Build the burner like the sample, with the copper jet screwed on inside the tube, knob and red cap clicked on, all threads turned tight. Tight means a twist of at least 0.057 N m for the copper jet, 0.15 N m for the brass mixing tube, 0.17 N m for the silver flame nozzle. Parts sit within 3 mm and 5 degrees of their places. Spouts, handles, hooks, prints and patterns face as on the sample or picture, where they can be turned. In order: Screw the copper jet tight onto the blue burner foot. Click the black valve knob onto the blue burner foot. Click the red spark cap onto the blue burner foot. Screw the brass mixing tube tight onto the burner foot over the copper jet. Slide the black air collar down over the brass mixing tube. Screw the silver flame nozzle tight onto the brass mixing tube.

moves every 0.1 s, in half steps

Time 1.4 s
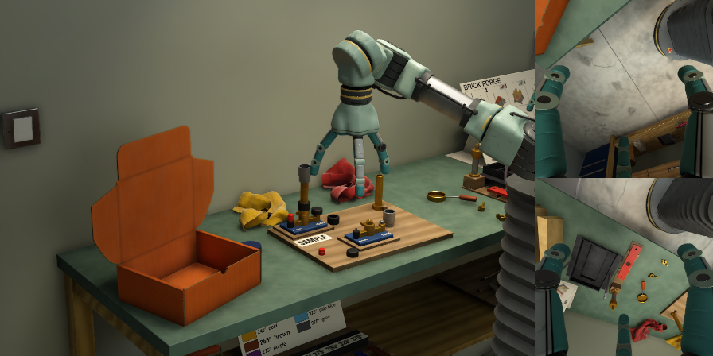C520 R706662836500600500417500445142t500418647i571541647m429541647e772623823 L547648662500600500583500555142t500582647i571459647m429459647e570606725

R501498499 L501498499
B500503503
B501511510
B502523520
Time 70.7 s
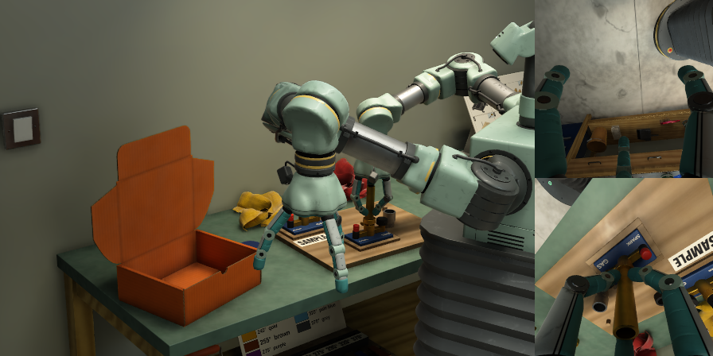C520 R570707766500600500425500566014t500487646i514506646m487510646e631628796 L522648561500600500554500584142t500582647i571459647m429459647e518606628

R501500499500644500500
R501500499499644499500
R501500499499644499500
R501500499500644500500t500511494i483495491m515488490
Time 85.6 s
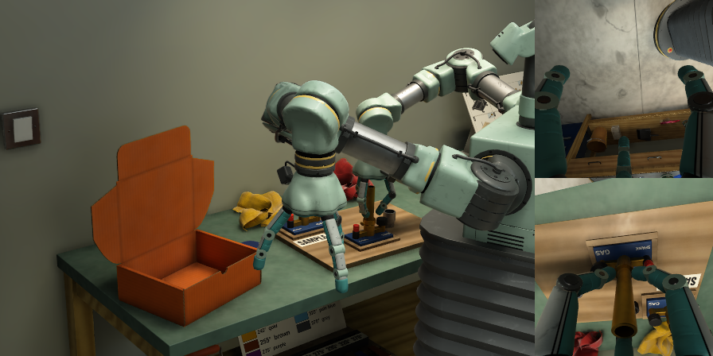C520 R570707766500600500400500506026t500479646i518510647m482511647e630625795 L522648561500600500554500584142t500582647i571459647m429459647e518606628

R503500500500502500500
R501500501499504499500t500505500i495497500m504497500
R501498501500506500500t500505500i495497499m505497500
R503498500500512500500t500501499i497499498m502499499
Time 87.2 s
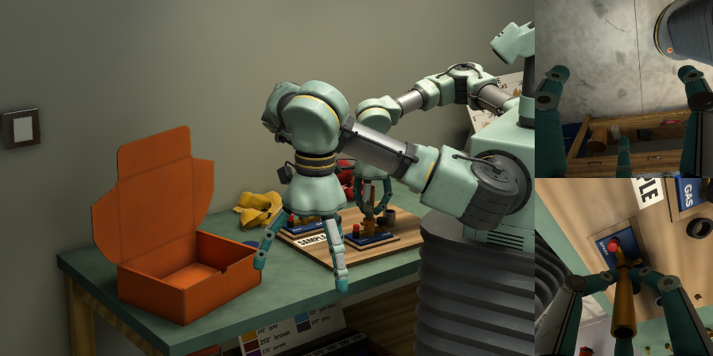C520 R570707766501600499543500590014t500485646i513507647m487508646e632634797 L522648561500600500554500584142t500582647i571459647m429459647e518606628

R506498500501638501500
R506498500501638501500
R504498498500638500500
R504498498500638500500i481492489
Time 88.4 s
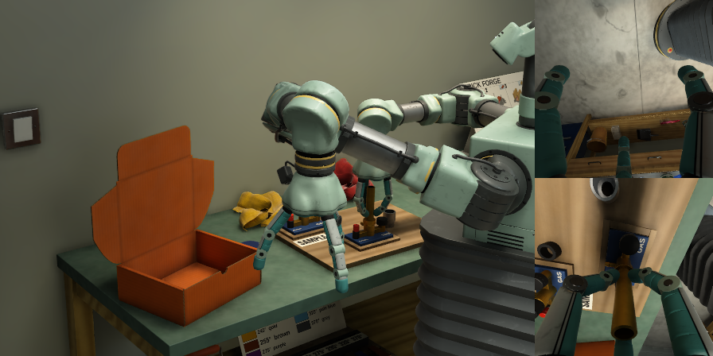C520 R570707766500600499525499403014t500485646i513507646m486507646e633649798 L522648561500600500554500584142t500582647i571459647m429459647e518606628

R501498499501636499500t500510495i486493492m513492492
R501498499500638500500t500512494i484492491m515491491
R503498500500638500500t500509496i487494494m512493494
R503498500500638500500
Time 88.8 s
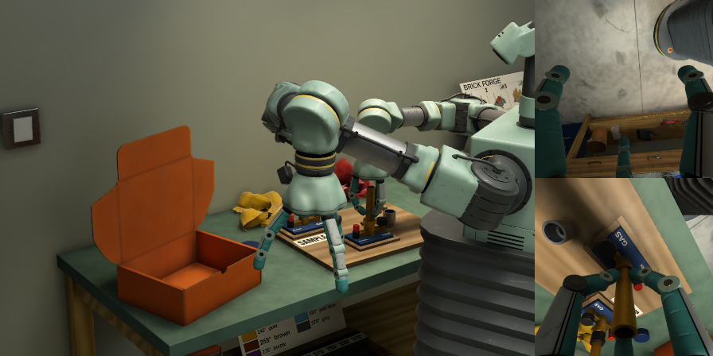C520 R570707766500600500436500423015t500485646i513508647m486508646e633655797 L522648561500600500554500584142t500582647i571459647m429459647e518606628

R503498500500638500500
R503498500500638500500i487494493
R503498500500630500500
R503498500500590500500
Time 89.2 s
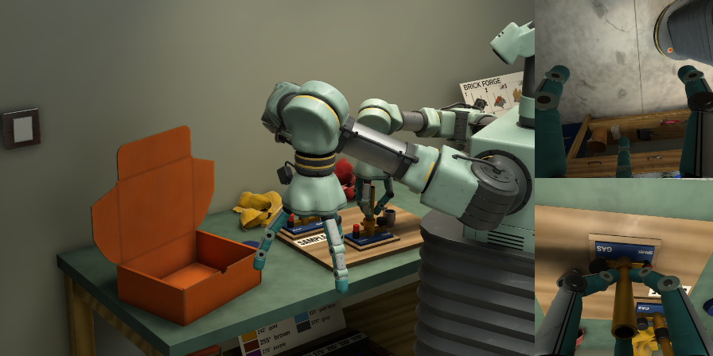C520 R570707766500600499400500495015t500485646i513508647m486508646e633661796 L522648561500600500554500584142t500582647i571459647m429459647e518606628

R503498500500546500500
hold
hold
hold
R503498500501494499500t500505498i493497497m506496497
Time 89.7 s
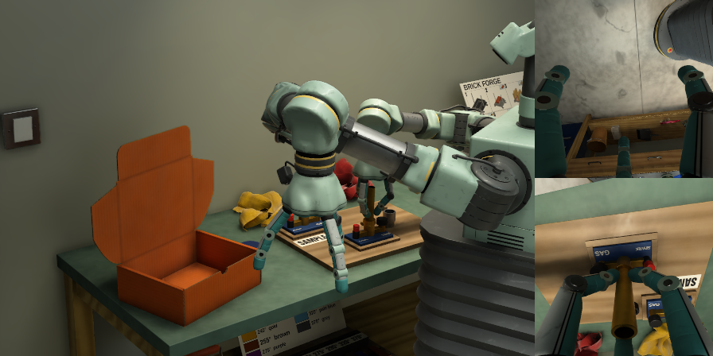C520 R570707766500600499400500506015t500485646i513508647m486508646e633663795 L522648561500600500554500584142t500582647i571459647m429459647e518606628

R503498500501480499500t500499500i499500500m501500500
R503498500500440500500t500498500i501501500m499501500
R501498501500396500500t500497500i502501500m498501500
R503498500500366500500t500497500i504501500m497502500
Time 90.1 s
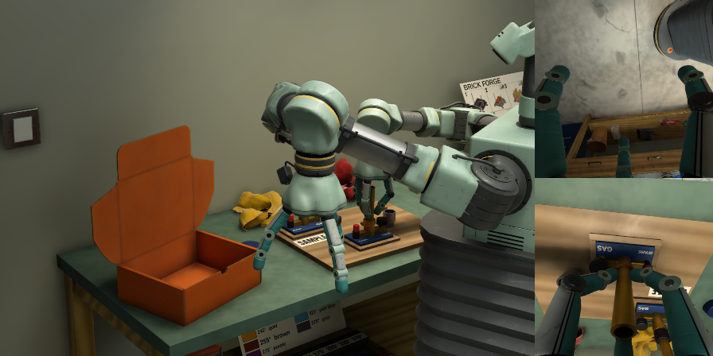C520 R570707766501600500403501475019t500483646i514510647m484509647e633660796 L522648561500600500554500584142t500582647i571459647m429459647e518606628

R503498500500356500500t500497500m497502500
R503498500499356501500i504501500m498501500
R503496500499356501500m499501500
R501496499500356500500t500499500i501501499
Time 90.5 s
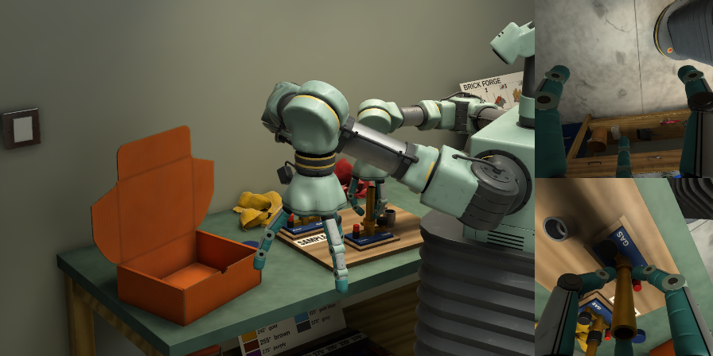C520 R570708766500600500458500409026t500480646i519510647m482510647e633653797 L522648561500600500554500584142t500582647i571459647m429459647e518606628

R501496499500354500500
R501498499500354500500
R503498500500354500500
R503498500500356500500
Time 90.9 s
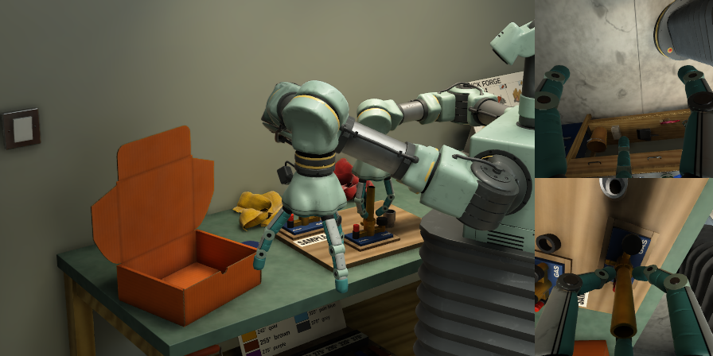C520 R570707766500600500534500406026t500479646i518511646m481511647e633647798 L522648561500600500554500584142t500582647i571459647m429459647e518606628

R503496500500356500500
R503498500500356500500
R503498500500354500500
R503498500500354500500
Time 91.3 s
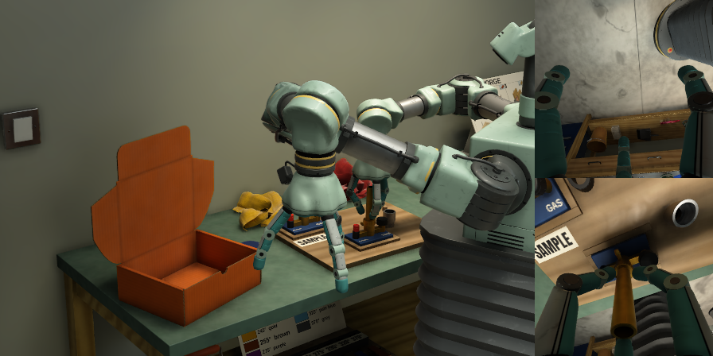C520 R570707766500600500595500468026t500479646i518511646m481511647e633641798 L522648561500600500554500584142t500582647i571459647m429459647e518606628

R503496500500354500500
R503496500499356499500
R503498500499356499500
R503498500500356500500
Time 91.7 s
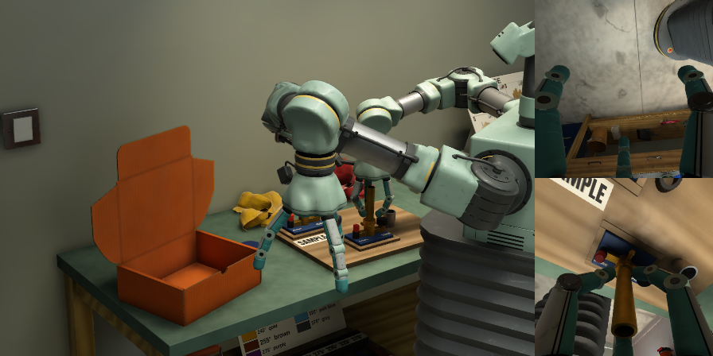C520 R570707766501600500578499563026t500479646i518511646m481511647e632636797 L522648561500600500554500584142t500582647i571459647m429459647e518606628

R503498500500362500500
R503496500500404500500
R501498499500452500500
hold
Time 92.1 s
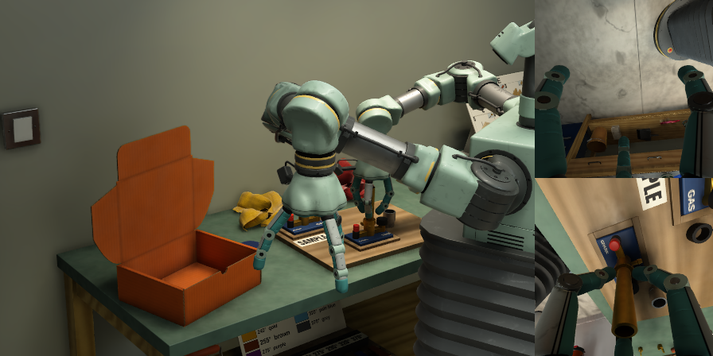C520 R570707766500600501525499597026t500479646i518511646m481511647e631633797 L522648561500600500554500584142t500582647i571459647m429459647e518606628

R501498499
hold
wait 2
R501496501499500501500t500505500i496498500m505497500
R501496501499502501500
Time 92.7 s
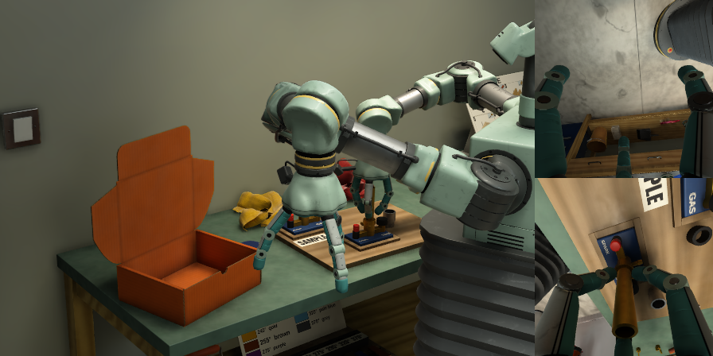C520 R570707766500600500524500597022t500482646i517510646m483509647e631633797 L522648561500600500554500584142t500582647i571459647m429459647e518606628

R501496501499504501500t500505500i496498500m505497500
R501498501499506501500t500505500i496498500m501499499
R501498501500512500500t500499500i496498500
R503498500500500500500t500502499i499499499m504498498
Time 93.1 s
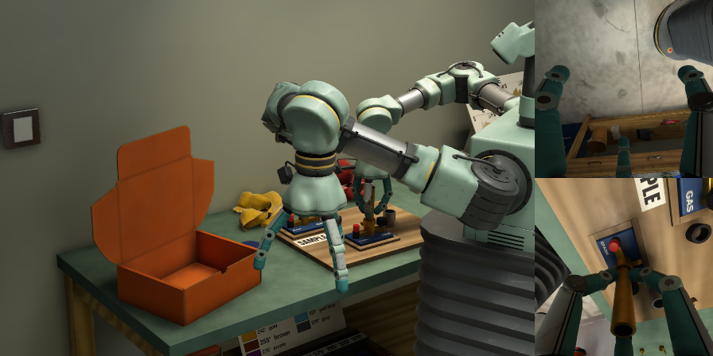C520 R570707766500600500528501596018t500484647i514508647m484509647e632633797 L522648561500600500554500584142t500582647i571459647m429459647e518606628

Rt500504498i497498498m507496497
Rt500505498
Rm506497498
hold
Rt500506498i494497497m508495497
R503498500500514500500t500511495i487493493m515491492
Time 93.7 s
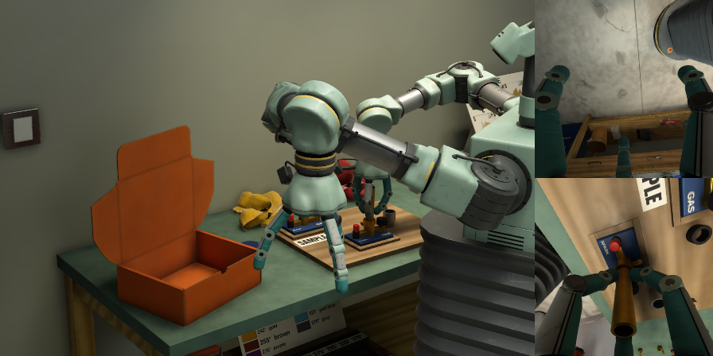C520 R570707766500600500526500597017t500484647i514508646m485508647e632633797 L522648561500600500554500584142t500582647i571459647m429459647e518606628

R503498500500530500500t500515493i483490490m519489489
R503498500500556500500
R503496500500578500500t500514493
R503496500500606500500i483492490m517488489
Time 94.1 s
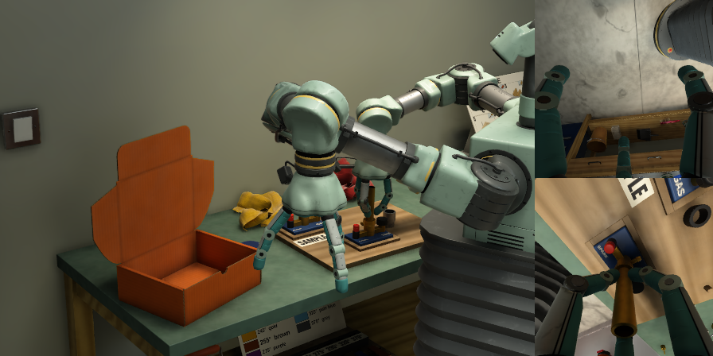C520 R570707766500600500546500589014t500485646i514507646m488509647e632635797 L522648561500600500554500584142t500582647i571459647m429459647e518606628

R500496500500626500500i482493490m516487490
R500496500500640500500
R500498500500644500500
R503498500501646501500
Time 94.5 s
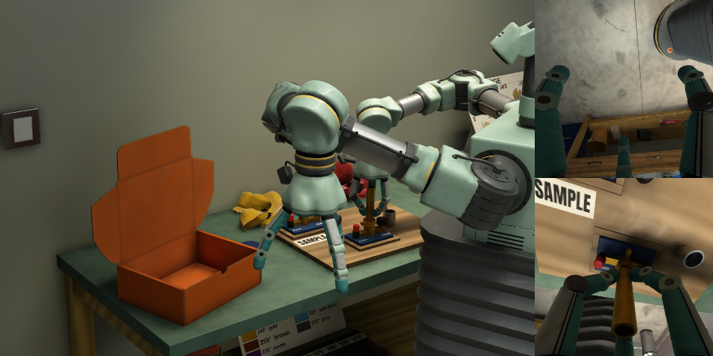C520 R570707766500600499595500531014t500486646i514507646m487509647e632639798 L522648561500600500554500584142t500582647i571459647m429459647e518606628

R503498500500644500500
R503498500500644500500m516486489
R503498500500644500500
R501498499500646500500
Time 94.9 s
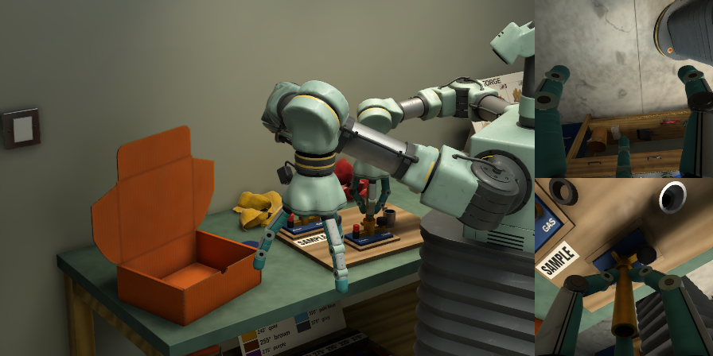C520 R570707766500600500578500437014t500486646i514507646m487508647e633644798 L522648561500600500554500584142t500582647i571459647m429459647e518606628

R501498499500646500500
R501498499500644500500
R501498499500644500500i481493490m515486490
R501498499500644500500
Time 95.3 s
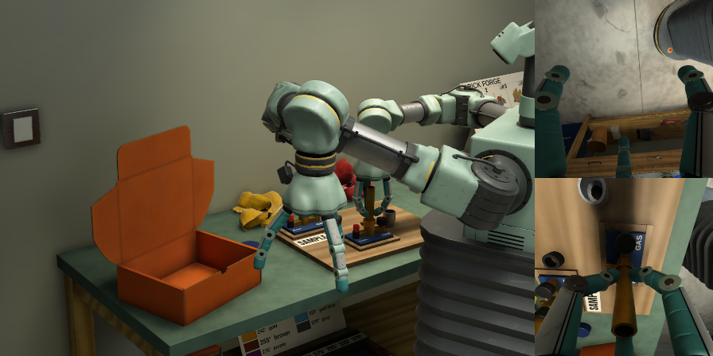C520 R570707766500600500500500400014t500485646i514507646m487508647e633650798 L523648562500600500554500584142t500582647i571459647m429459647e518606628

R501498499500646500500
R501498499500644500500
R501498499500642500500i480496490m513485490
R503498500500454500500
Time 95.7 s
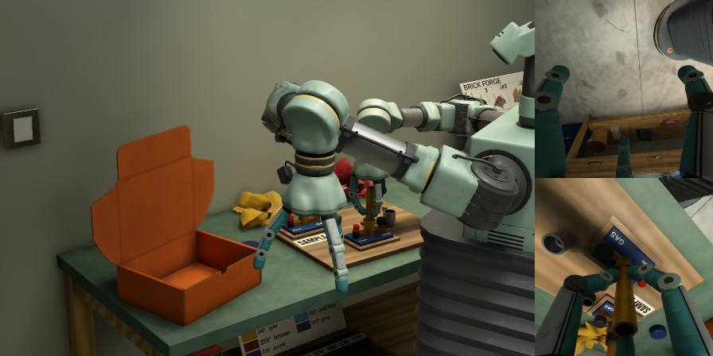C520 R570707766500600500422500437014t500485647i516503646m491510646e633657797 L522648562500600500554500584142t500582647i571459647m429459647e518606628

Ri477500490m509482491
hold
hold
R500498500t501514493i482494490m515486490
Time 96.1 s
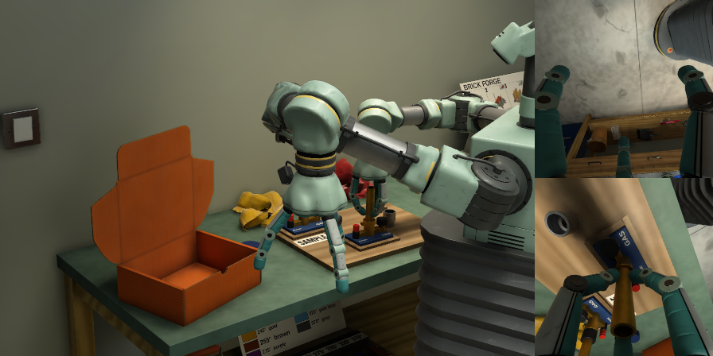C520 R570707766500600500455500411014t500485646i512509646m486506647e633653797 L523648561500600500554500584142t500582647i571459647m429459647e518606628

hold
R500498500500510500500t501516492i482492489m518486488
R500498500500526500500t501516491i481492488m519486487
R500498500500540500500t501516491
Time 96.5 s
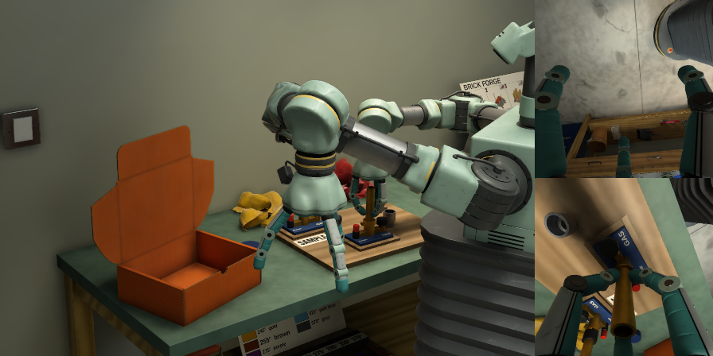C520 R570707766500600500450500413014t500485646i512508646m486506647e633654797 L522648561500600500554500584142t500582647i571459647m429459647e518607628

R500498500499548501500
R500498500499550501500
R501498501500552500500
R503498500500498500500i478495488m515483488
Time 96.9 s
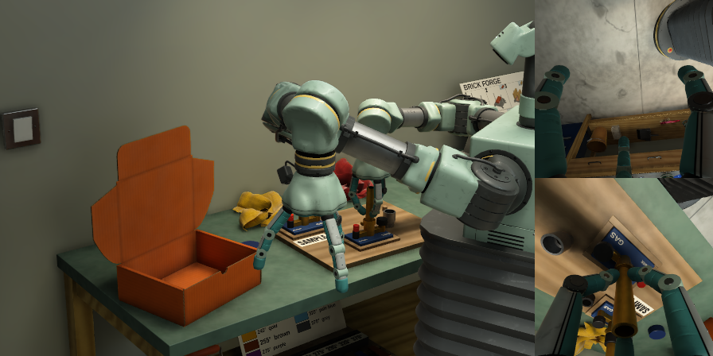C520 R570707766500600500428500431014t500485646i515505646m489509646e633656797 L522648562500600500554500584142t500582647i571459647m429459647e518606628

hold
hold
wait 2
Rt501514493i481493490m515487490
R501498499500500500500t500507497i490498496m506493496
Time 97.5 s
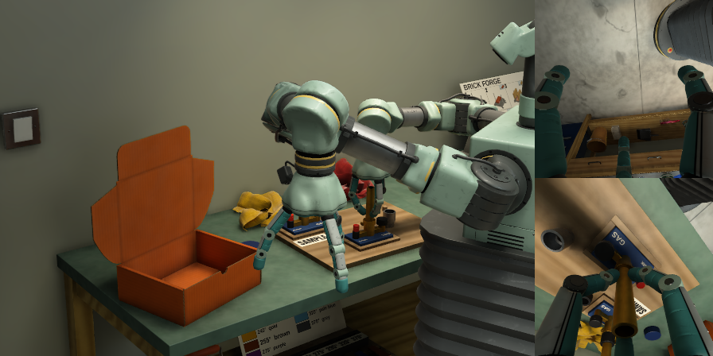C520 R570707766500600500434500425014t500485646i514506646m488508646e633655797 L522648561500600500554500584142t500582647i571459647m429459647e518606628

R501498499500498500500t500499500i500501500m499500500
R501492499500494500500t500498500i501501500m498500500
R503466500500482500500t500497500i502502500m498501500
R501432501500466500500t500497500i503502500m497501500
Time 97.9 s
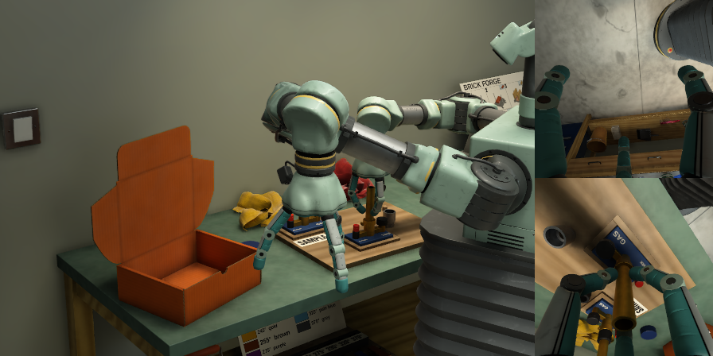C520 R570706766500600500437500422019t500482647i516507646m486509647e633654797 L522648561500600500554500584142t500582647i571459647m429459647e518606628

R499394504500446500500t500491500i508505500m491505500
R496374507500430500500t500489500i510507500m489506500
R488380519500422500500t500491500i507506500
R481404532500420500500
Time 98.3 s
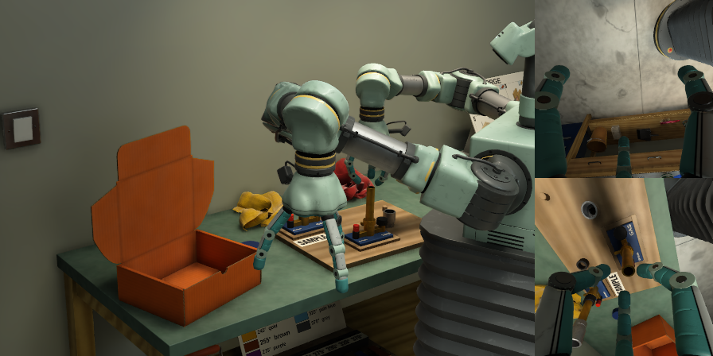C520 R568684768500600500477500403042t500471647i525514646m476515647e632639797 L522648561500600500554500584142t500582647i571459647m429459647e518606628

R469450548500420500500
R461494559500420500500m499500500
R454544569500418500500
R451578575501418501500
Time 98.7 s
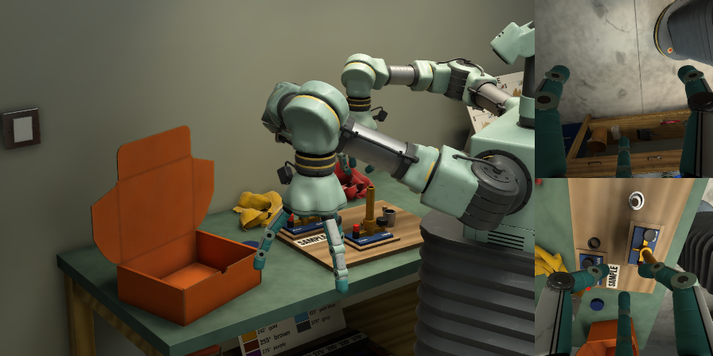C520 R561685779501600499526499404044t500470647i526515646m474515647e629632796 L522648561500600500554500584142t500582647i571459647m429459647e518606628

R451602575501418501500
R452612571501420501500
R461608559501420501500
R470596546501420501500
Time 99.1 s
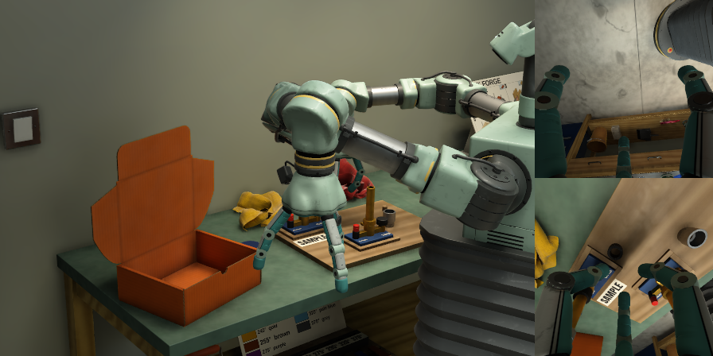C520 R552704791501600499569499428044t500470647i526515646m474515647e623640794 L522648562500600500554500584142t500582647i571459647m429459647e518606628

R482570527500430503500
R492544514500444503500
R499518504500466503500
R501504501501484501500
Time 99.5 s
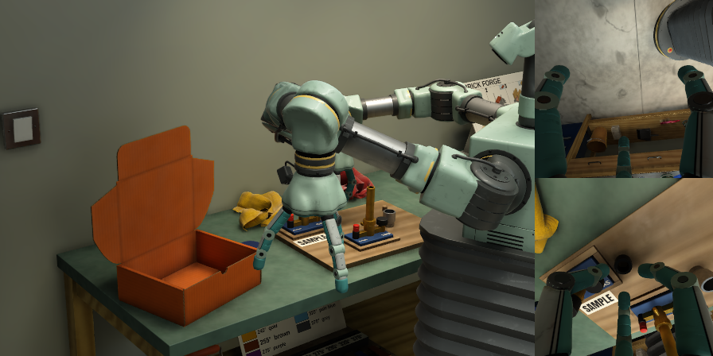C520 R550712794500600499588500453044t500470647i526515646m474515647e621644793 L522648561500600500554500584142t500582647i571459647m429459647e518606628

hold
hold
R503514500
R500530500
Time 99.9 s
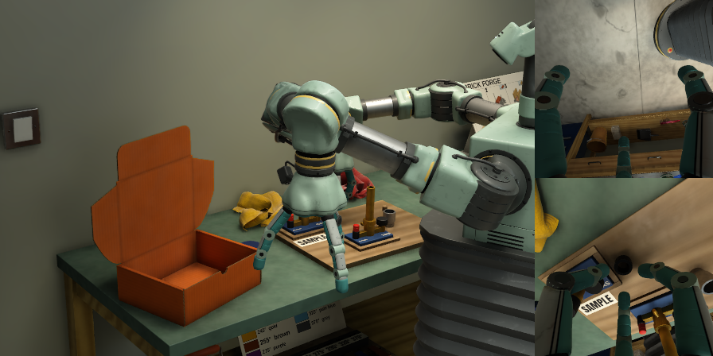C520 R550713794500600500589500454044t500470647i526515646m474515647e621644793 L522648561500600500554500584142t500582647i571459647m429459647e518606628

R501548501
R500550500
R503542500
R503528497
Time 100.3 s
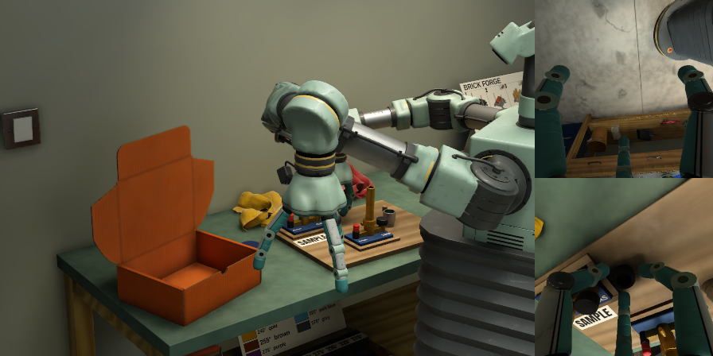C520 R550722794500600500589500453044t500470647i526515646m474515647e620650792 L522648561500600500554500584142t500582647i571459647m429459647e518606628

hold
hold
R503498500
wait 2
R503498500500498500500t500505500i496498500m505497500
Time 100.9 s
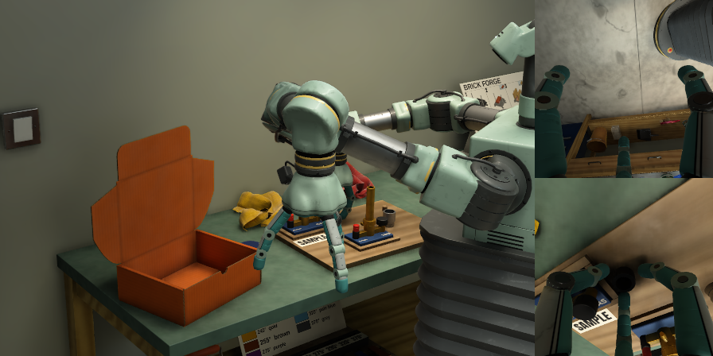C520 R550723794500600500589500454044t500470647i526515646m474515647e620651792 L522648561500600500554500584142t500582647i571459647m429459647e518606628

R501496501
R501496501500496500500t500505500i496498500m505497500
Rt500505500i496498500m505497500
Rt500505500i496498500m505497500
